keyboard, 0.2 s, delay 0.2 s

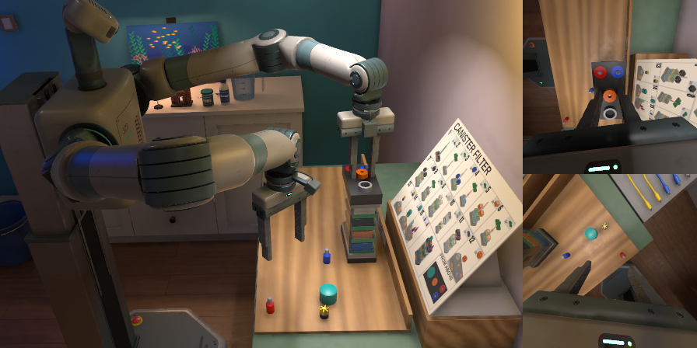R 12 729 880, 0 100 0, -78 0 -62, 88. L 222 664 1076, 0 100 0, 99 0 12, 37. Base. Camera 1720, -3 52 85, 100 5 0

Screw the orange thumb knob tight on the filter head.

L> q23
